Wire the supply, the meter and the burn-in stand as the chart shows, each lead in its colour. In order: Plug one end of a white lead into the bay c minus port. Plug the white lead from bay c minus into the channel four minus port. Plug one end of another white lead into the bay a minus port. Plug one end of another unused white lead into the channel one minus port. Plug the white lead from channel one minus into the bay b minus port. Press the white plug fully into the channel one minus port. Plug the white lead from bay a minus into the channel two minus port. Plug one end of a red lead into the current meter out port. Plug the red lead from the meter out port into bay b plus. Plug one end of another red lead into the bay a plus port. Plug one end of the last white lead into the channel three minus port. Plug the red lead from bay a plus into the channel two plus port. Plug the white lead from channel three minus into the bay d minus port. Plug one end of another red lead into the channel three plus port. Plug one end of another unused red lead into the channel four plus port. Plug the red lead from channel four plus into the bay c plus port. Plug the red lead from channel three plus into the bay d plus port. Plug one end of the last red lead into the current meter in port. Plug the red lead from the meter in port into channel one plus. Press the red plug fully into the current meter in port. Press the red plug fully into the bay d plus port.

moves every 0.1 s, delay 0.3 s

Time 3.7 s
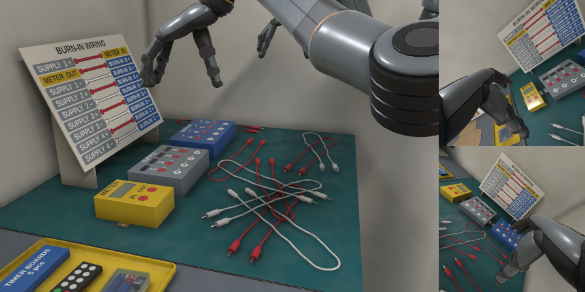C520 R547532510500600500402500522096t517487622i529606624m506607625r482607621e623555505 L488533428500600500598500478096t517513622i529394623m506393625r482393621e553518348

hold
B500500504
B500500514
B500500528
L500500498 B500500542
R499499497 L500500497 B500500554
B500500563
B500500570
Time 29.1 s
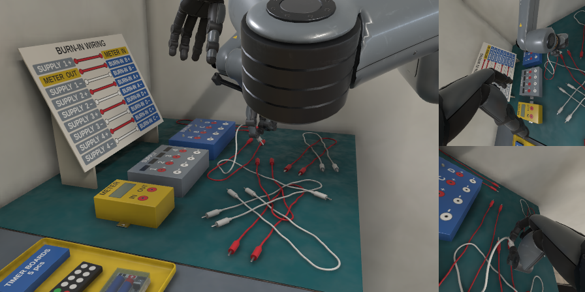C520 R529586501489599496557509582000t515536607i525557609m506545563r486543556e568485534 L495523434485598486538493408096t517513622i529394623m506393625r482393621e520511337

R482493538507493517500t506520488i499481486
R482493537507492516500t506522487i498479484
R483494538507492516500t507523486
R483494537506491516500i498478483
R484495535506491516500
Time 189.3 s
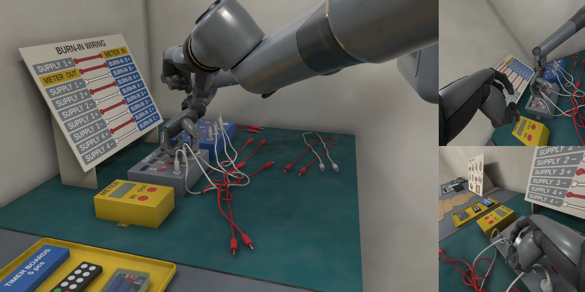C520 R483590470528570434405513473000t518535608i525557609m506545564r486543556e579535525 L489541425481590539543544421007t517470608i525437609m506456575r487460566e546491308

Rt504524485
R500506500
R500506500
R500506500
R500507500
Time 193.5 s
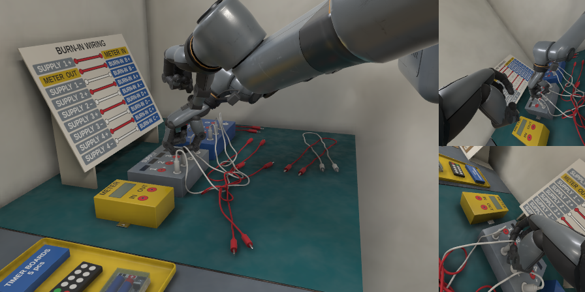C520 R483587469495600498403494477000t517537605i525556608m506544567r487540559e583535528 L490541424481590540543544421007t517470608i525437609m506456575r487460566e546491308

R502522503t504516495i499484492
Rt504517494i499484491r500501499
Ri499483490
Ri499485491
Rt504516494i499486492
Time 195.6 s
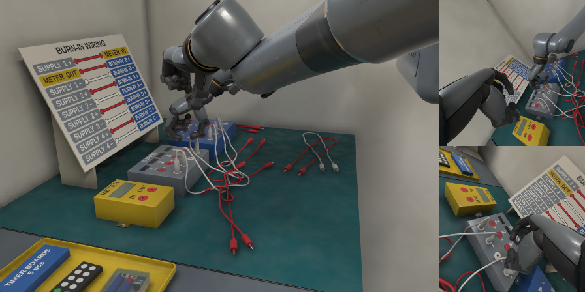C520 R486582484493599509401494489008t517530608i525564609m506544575r487541567e590532534 L489541425481590540543544421007t517470608i525437609m506456575r487460566e546491308

R527507539513515502500
R530506539513515502500
R532505538513514501500
R534505538513514501500
R536505536513514501500e520495505
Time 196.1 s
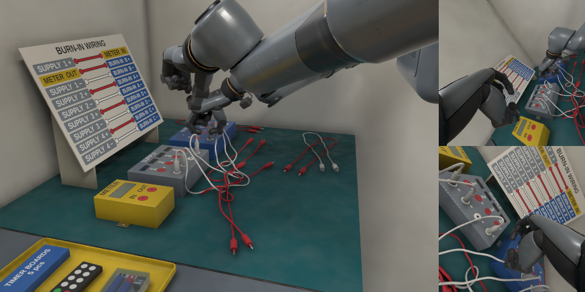C520 R498586507494594533402489514008t517530608i525564609m506544575r487541567e603532538 L489541425481590540543544421007t517470608i525437609m506456575r487460566e546491308

R541507539514516499500i500498500
R545506543515517499500i500492498
R552506546514517499500i499488497 L503498506
R547502534512514500500i500494498 L504498507
R538502523512512499500e513497501 L501500500
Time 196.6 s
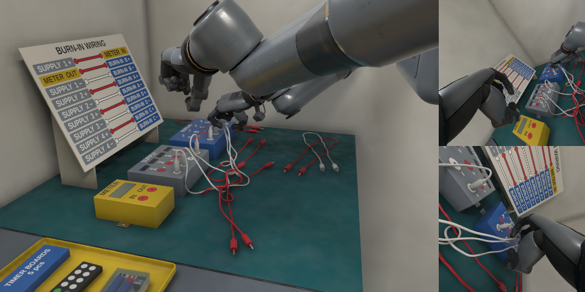C520 R516587525503583556408480534010t518530608i526569610m506544575r487541567e614530540 L488542423481590540544544421007t517470608i525437609m506456575r487460566e546491308

R525503513510509498500e506500500 L498502494
R513505507507505499500e502502499 L498501494
R507505504503503500500i500499500
R505503504
Ri500500501
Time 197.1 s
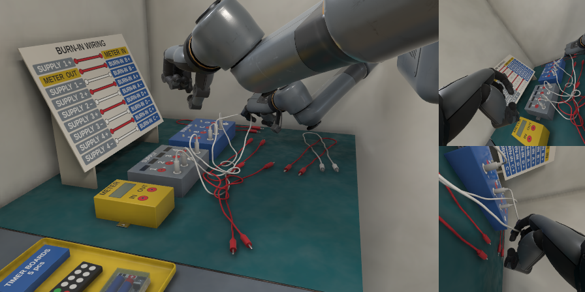C520 R537588541517570569417472548006t518530608i525561608m506544575r487541567e622528541 L489542424481590540543544421007t517470608i525437609m506456575r487460566e546491308

R501500501 L500500501
R501500500
Ri500500499
hold
R499499499t500495500i501505499
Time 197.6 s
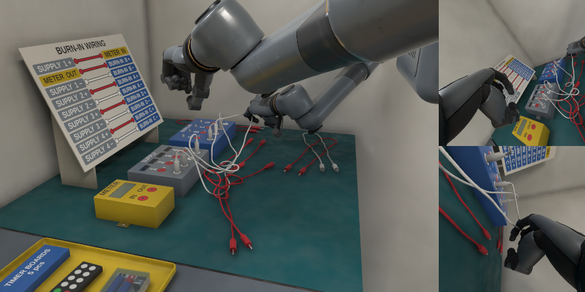C520 R539589541518569570418471549007t518530608i525562609m506544575r487541567e622528541 L489541424481590539543544421007t517470608i525437609m506456575r487460566e546491308

R497496495499499500500t500493500i501508500
R493491487498498500500i501508500
R489485479497497500500
R486482470494495501500i500501500
R485481463492494501500i500498500
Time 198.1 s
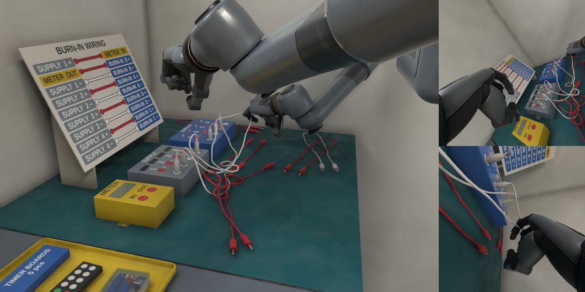C520 R538588540517569570417472548015t518525608i526569609m506544575r487541567e621529541 L489541425481590539543544421007t517470608i525437609m506456575r487460566e546491308

R485482459489494502500e487507496
R485485457487494503500e487508495
R485489456485494503500e488511493
R486493456484494502500e489513491
R487496455484493502500e489514490
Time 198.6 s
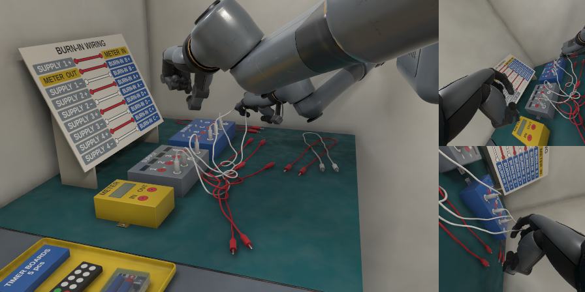C520 R530579522509579560414476544017t517523608i526570609m506544575r487541567e616532539 L489541425481590539543544421007t517470608i525437609m506456575r487460566e546491308

R487497454484493502500e489515489
R490499464487494502500e492511491
R495499483493497501500
hold
hold
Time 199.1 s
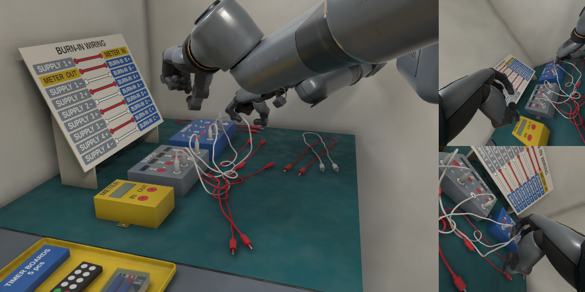C520 R523576496500593536409485539017t517523608i526570609m506544575r487541567e610540533 L489541425481590539543544421007t517470608i525437609m506456575r487460566e546491308

R501501501
hold
hold
hold
R495500480494497501500t500494500i501506501
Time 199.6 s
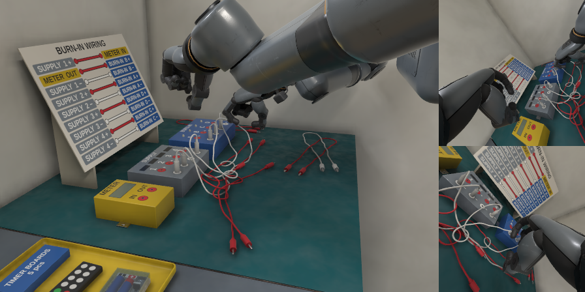C520 R522576494499595532409486538017t517523608i526570609m506544575r487541567e610540533 L489541425481590539543544421007t517470608i525437609m506456575r487460566e546491308

R490501460488494501500t500492500i501508500
R488503452486492501500e486513486
R489505454486491501500e488511488
R491507459487492500500t500499500i500501500e490510488
R493508466489493499500
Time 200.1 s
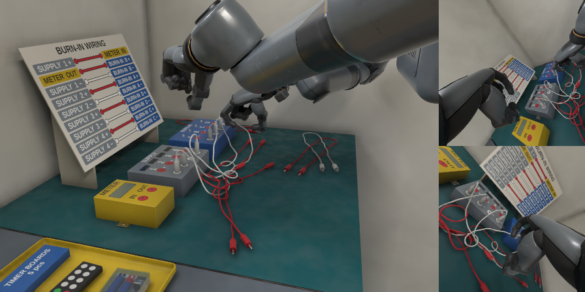C520 R519577483496598521407489534026t517517608i527576609m506544575r487541567e606544529 L489541425481590539543544421007t517470608i525437609m506456575r487460566e546491308

R496506476492495500500
R498504485495497500500
R499502493
hold
R500500500
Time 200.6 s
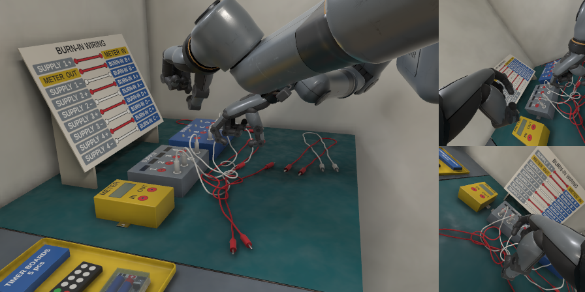C520 R515580464495600502403495524029t517515608i527578609m506544575r487541567e602548524 L489541425481590539543544421007t517470608i525437609m506456575r487460566e546491308

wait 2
R502499505502500501500t500505500i500495500
R504498512504501501500t500511500i499489500
R507498521507503501500t500511500i499488500
R509497530510504501500t500509500i499493500
R512497538512505500500t500506500i500495500e511487516
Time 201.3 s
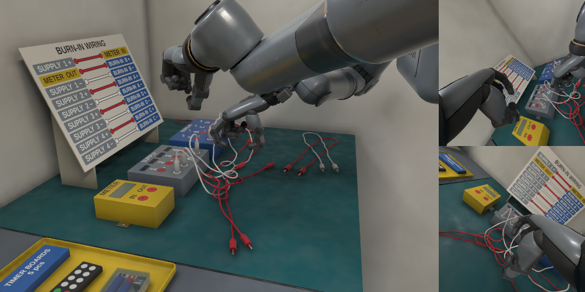C520 R516580464494600503403494524025t517518608i527575609m506544575r487541567e603548525 L489541425481590540543544421007t517470608i525437609m506456575r487460566e546491308

R513497544514507500500t500496499i500497499m500500499e512484517
R514497545515507500500t500503497i499490496m500500497r500500498
R514498546516507499500t500499500i500499500m500499500r500499500
R515499546516508499500t500502501m500500501
R514499546515508499500t500500501i500501501r500500501e512484512
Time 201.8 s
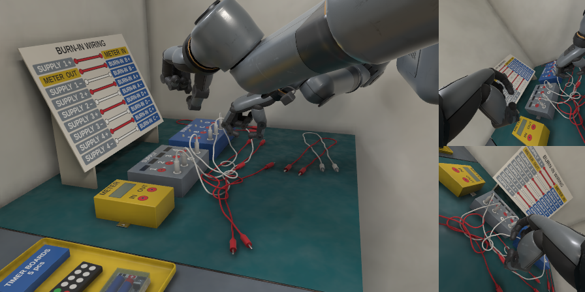C520 R521578484495597524406487531010t517526607i525563608m506544575r487541567e610541532 L489541425481590540543544421007t517470608i525437609m506456575r487460566e546491308

R514501545515508498500t500501500i500502501e510484511
R514502545515509498500t500501500e509486509
R514504545515509498500
R514506545514508497500
R513510544512508497500
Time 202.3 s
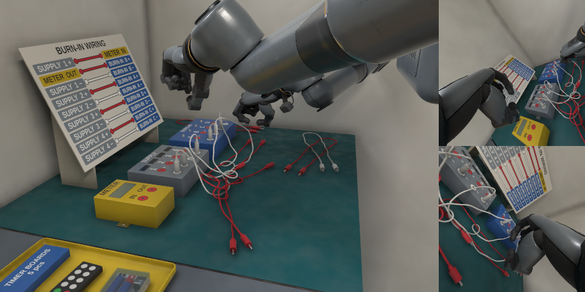C520 R529578510502587550410480540007t517529608i525562609m506544575r487540567e617533538 L489541425481590540543544421007t517470608i525437609m506456575r487460566e546491308

R512514542511507498500
R510517536509506499500e504494503
R507518529506505499500
R504514520504503500500
R503510511
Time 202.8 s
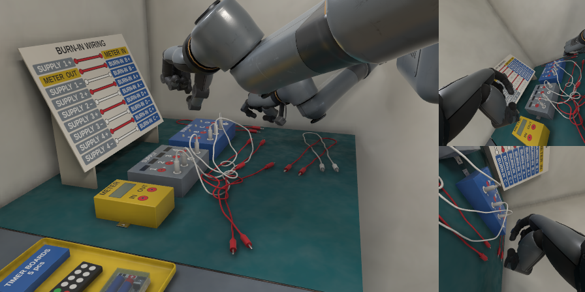C520 R537584534514573567416473547008t517529608i525563609m506544575r487540567e622529541 L489541425481590539543544421007t517470608i525437609m506456575r487460566e546491308

R501505505501501500500
hold
R500500500500500500500
hold
hold
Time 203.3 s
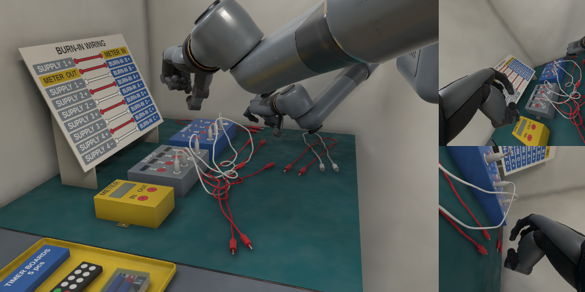C520 R538589542518569570418471549008t517529608i525563609m506544575r487540567e622529540 L489541425481590539543544421007t517470608i525437609m506456575r487460566e546491308

R500508498
R501518496
R501527495
R501531495501500501500
R501527496
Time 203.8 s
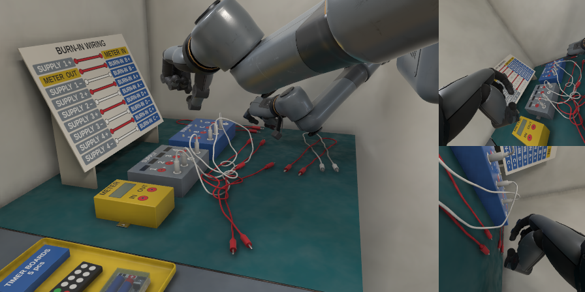C520 R539593541518569570418471549008t517529608i525563609m506544575r487540567e622531539 L489541425481590539543544421007t517470608i525437609m506456575r487460566e546491308

R500519498
R500512500e496503498
R500506500
R501503500
hold
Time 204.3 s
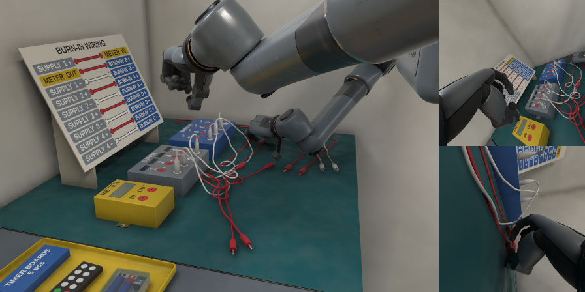C520 R539605539517568571418470548007t517529608i525563609m506544575r487540567e620537535 L489541425481590539543544421007t517470608i525437609m506456575r487460566e546491308

L500500501
hold
Rt502502500i500497500
R500503501t501504500i499495500
R500504502
R500504502i500495500
Rt502503500i499495500
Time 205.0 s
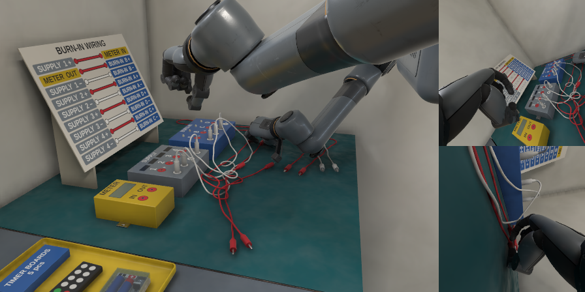C520 R539605539517568571418470549004t516531607i525560609m506544575r487540567e619537535 L489541425481590540543544421007t517470608i525437609m506456575r487460566e546491308

Rt502503500i500500499
Rt502504500i500501500
Rt503505498i500495497m500500499r500500499
Rt503509495i499489494m500500497r500500497
Rt504514492i499485491
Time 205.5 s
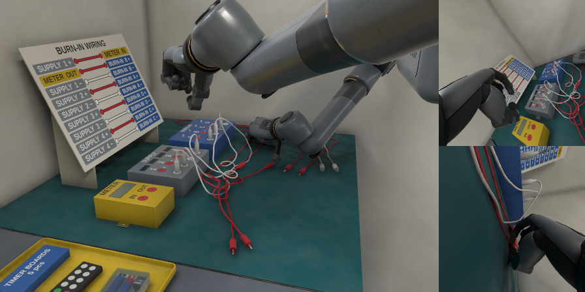C520 R539606539517568571418470548000t515534607i525558609m506544575r487540567e619537535 L489541425481590540543544421007t517470608i525437609m506456575r487460566e546491308

Rt504514493m500500497r500500497
R501502501m500500497r500500497
R501498501i499485492m500500497r500500497
R501493501m500500497r500500497
R500488501t504513494i499486492m500500497r500500497
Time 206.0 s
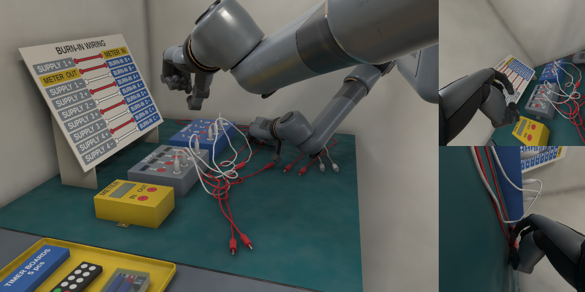C520 R539606539517568571418470548000t515535607i525556608m506544571r487540563e619537535 L489541425481590540543544421007t517470608i525437609m506456575r487460566e546491308

R500486500t504509496i499490494m500500497
R500490499t503507497i499492496m500500497r500501498
Rm500500497r500501498
Rt503508497
Rm500501498r500501499
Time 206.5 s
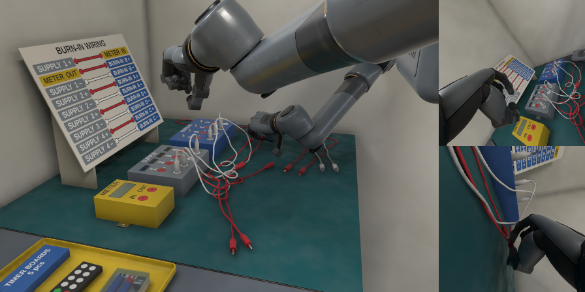C520 R539601539517568571418470548000t515534608i525555609m506544566r487541558e621535537 L489541425481590539543544421007t517470608i525437609m506456575r487460566e546491308

R500499500t503509496i499491495
R502496500t503510495i499490494r500501499
R503492499
R506484497
R508476495
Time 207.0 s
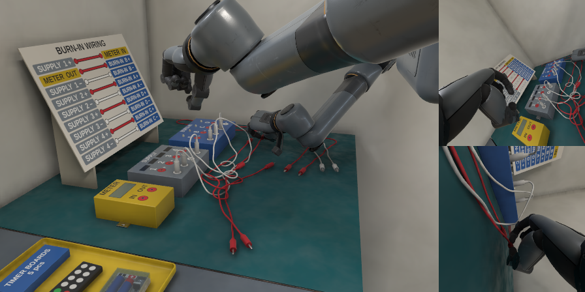C520 R539600539517568571418470548000t515534608i525555610m506545563r487542557e621535537 L489541425481590539543544421007t517470608i525437609m506456575r487460566e546491308

R507468492499500500500e506485509
R503463488497499501500t504511495i499489493e503484509
R494465481494497502500e500489506
R485470474491495502500t504513494i499487492e496495503
R478477469488493503500t504512494i499488492e491501500
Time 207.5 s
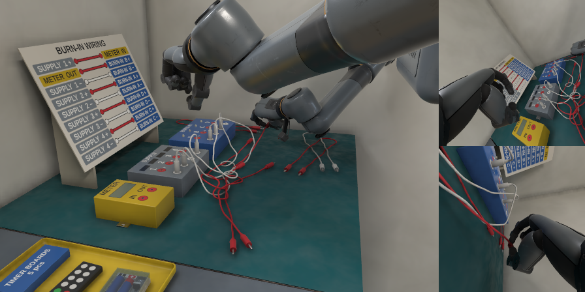C520 R542586536516570569418470549000t515534608i525555610m506545563r486542556e624528541 L489541425481590540543544421007t517470608i525437609m506456575r487460566e546491308

R473483466485492504500t503510495i499490494e488505498
R471487464484492504500e487508498
R471490464483491503500
R471491465483491503500
R471492465483492503500t503511495i499489493
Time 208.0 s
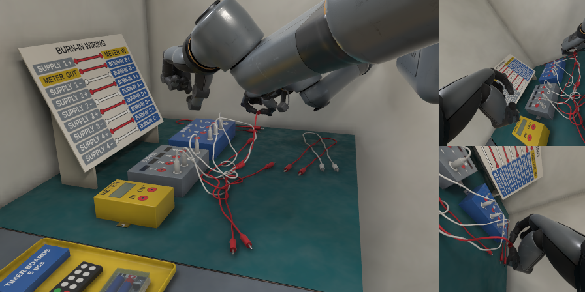C520 R530575519504585552413476544000t515534608i525555610m506545563r486542556e619529541 L489541425481590539543544421007t517470608i525437609m506456575r487460566e546491308

R471493465482492503500t504513494i499488492e482509494
R471494465482491502500t504511495i499489493e482507494
R471496465483491502500t504513494i499488492e481509492
R471497465482492501500t504515492i499486490e480510490
R471498465482492501500t505517491i499484489e480510489
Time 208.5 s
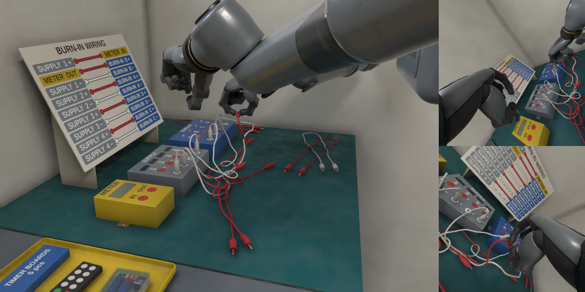C520 R513571498494597522408486536000t515534608i525555610m506545563r486542556e609535537 L489541425481590539543544421007t517470608i525437609m506456575r487460566e546491308

R470499466482492501500t505519490i498483488e479509488
R470500466482493500500t506520488i499481486e479509487
R471501466482493499500e478508486
R471503465482492499500e478507485
R471504466482492499500
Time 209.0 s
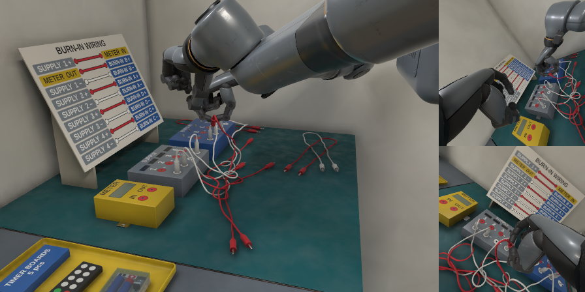C520 R497570478492599488403496525000t514534608i525555610m506545563r486542556e597540531 L489541425481590539543544421007t517470608i525437609m506456575r487460566e546491308

R471505466482493498500
R470507466482493498500
R470508466482493497500
R471510466483493497500
R473513468484494497500
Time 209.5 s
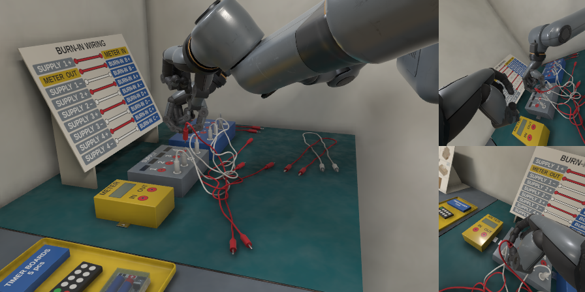C520 R482572457500590456401506510000t514534608i525555610m506545563r486542556e584543521 L489541425481590539543544421007t517470608i525437609m506456575r487460566e546491308

R476516472485495497500
R481518480489496498500
R488518488493498499500
R494515495
R499510499499500499500t506519490i499482487
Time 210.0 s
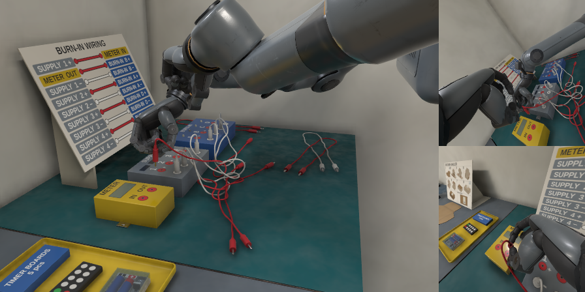C520 R469578440512574434401513496000t514534608i525555610m506545563r486542556e571543509 L489541425481590539543544421007t517470608i525437609m506456575r487460566e546491308

R500505500t505515493i499485491r500501500
Rt504511495i499489493m500500499r500501499
R500501500r500501500
hold
Rt504511495i499490493m500500501
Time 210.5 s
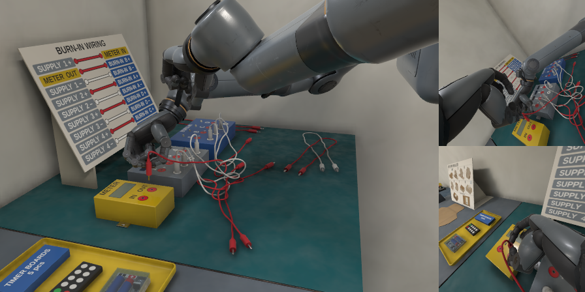C520 R467583438514571431401514495000t515534608i525555610m506545563r486543556e570543506 L489541425481590539543544421007t517470608i525437609m506456575r487460566e546491308

hold
R501500500
R502502498t503510495i499490494r500499500
R502504497t503509496i499491495
R502504496
R502504496501500499500
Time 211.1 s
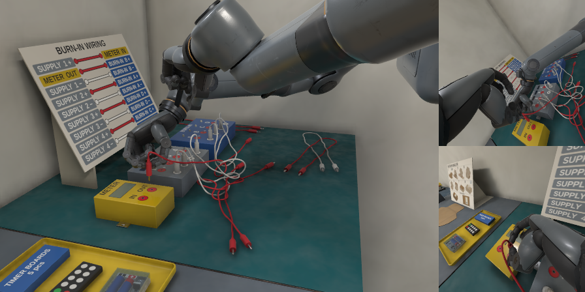C520 R468583438513572432401514495000t515534608i525555610m506545563r486544556e570544506 L489541425481590539543544421007t517470608i525437609m506456575r487460566e546491308

R502504497
R502504498t503508496i499492495
R501505499
R500505500
R500505500
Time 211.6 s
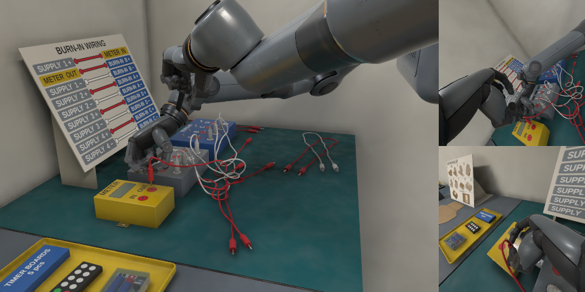C520 R469585436514572432401515495000t515534608i525555610m506545563r486543556e570545505 L489541425481590539543544421007t517470608i525437609m506456575r487460566e546491308

R500505500
R500505500
R501505501t503509496
R501505500t503510496i499490494
R500505500t503512495i499489493
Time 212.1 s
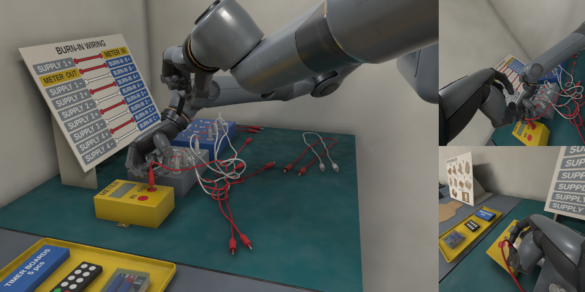C520 R469588436514572432401515495000t515534608i525555610m506545563r486543556e570545504 L489541425481590539543544421007t517470608i525437609m506456575r487460566e546491308

Rt503513494i499488492
R501505500t503515493i499487492
Rt504516493i499486491
hold
hold
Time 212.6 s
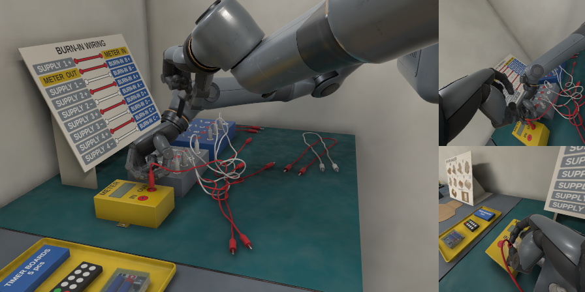C520 R469589436514572432401515495000t515534608i525555610m506545563r486543556e570545504 L489541425481590539543544421007t517470608i525437609m506456575r487460566e546491308

R500500500500500500500t502508497i500492496
R500497500t500500499i500499500
R500494500499500501500t500499500i500501500
R501493499t500498500i500502500
R501493498t500497500i500503499
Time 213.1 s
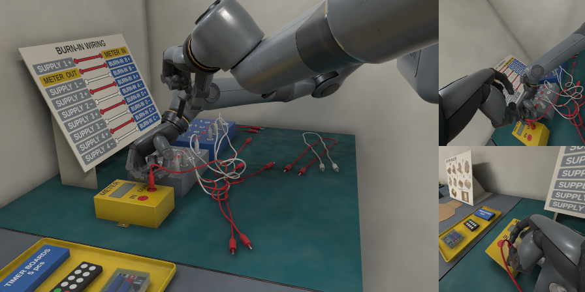C520 R469589436514572432401515495000t515534608i525555610m506545563r486543556e571545504 L489541425481590539543544421007t517470608i525437609m506456575r487460566e546491308

R501495498t500496500i500503500
R501497498t501498499i500505499m500499505r500499504
Rt502501499i500503499m500500506r500497506
R500500499m500500506r500498508
Rm500500506
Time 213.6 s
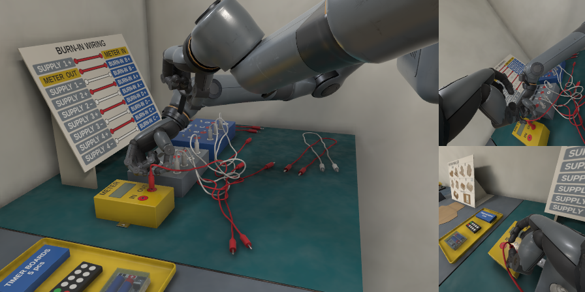C520 R469586435513572431401513495005t515530608i525559610m506545564r487542557e571545505 L489541425481590539543544421007t517470608i525437609m506456575r487460566e546491308

Rt501501500m500499505r500500504
Rm500499504
Rr500500502
hold
Rt500502500i500497500
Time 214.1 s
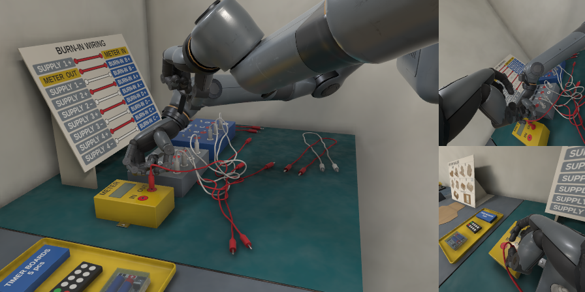C520 R469586435513572431401514495004t517532607i525561609m506544575r487540566e571545505 L489541425481590539543544421007t517470608i525437609m506456575r487460566e546491308

R501500499t500502499i500498499
R501500497t501509496i499491495m500500498r500500498
Rt500503500i500497500m500500501r500501500
Rt501505498i500495498m500500499r500500499
R500501500t502513494i499489494m500500497r500500497
R500504500t503517491i499485490
R500507501t503515493i499487493m500500497r500500497
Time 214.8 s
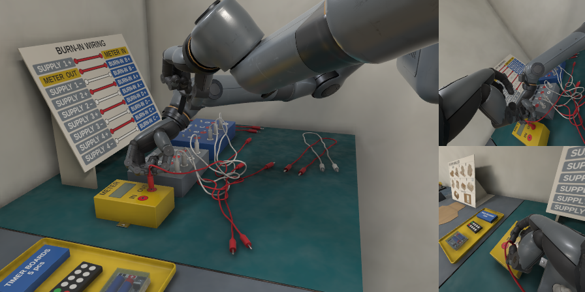C520 R469586434513572431401514495000t517536607i525556608m506543574r487541566e571546504 L489541425481590539543544421007t517470608i525437609m506456575r487460566e546491308

R500510501t502513494i499490494m500500497r500500497
R499510502t502512494i499494498m500500497
R499512503t501509496i500497501m500500497r500500497
R499514503t500507497i500499502m500500497
R500516503501500499500t500505498i500500502m500500497r500501497
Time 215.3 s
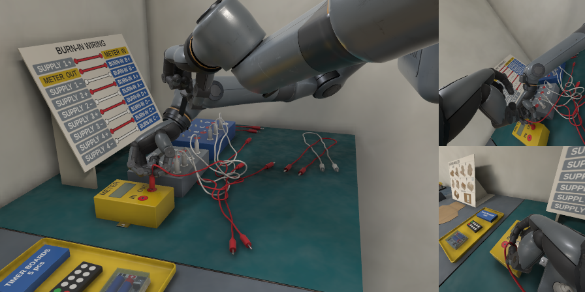C520 R470587434513571431401513495000t518535608i524551604m506544569r487540561e571546504 L490541425481590539543544421007t517470608i525437609m506456575r487460566e546491308

R500516503t499504499i500501501
R500516502t499502500i500501501m500501499r500501500
R500517503t498502500m500500501r500500502
R501517503t498503500m500500503
Rt498505500i500499501m500500502
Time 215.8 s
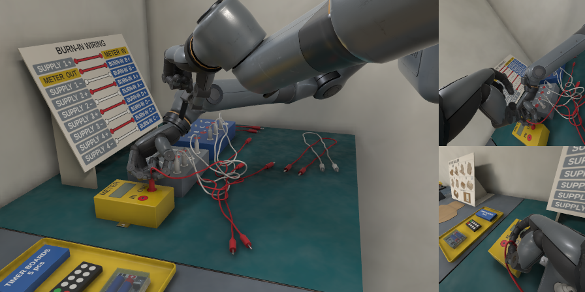C520 R469589434513572431401513495000t520536606i524552606m506544565r487541558e571546503 L490541424481590540543544421007t517470608i525437609m506456575r487460566e546491308

Rt498506499i500497500m500501499r500501499
Rt499507499r500501498
R501517504m500500497
R501516504m500500498
R501513504t498503500i500500501m500500501r500500501
R501509503t498498501i501506503m500500506r500499505
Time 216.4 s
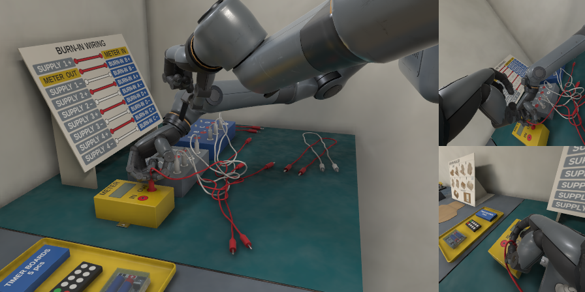C520 R469589434512572431401512495000t520536606i524552606m506545565r487542558e571546503 L490541424481590540543544421007t517470608i525437609m506456575r487460566e546491308

R501506503t497494502i501510503r500498508
R501503503t497493502i501511503m500499508r500498507
R501498502t498494501i501508502m500500505
R501492501t499497500i500503500m500500504
R500489503t500499500i500500499
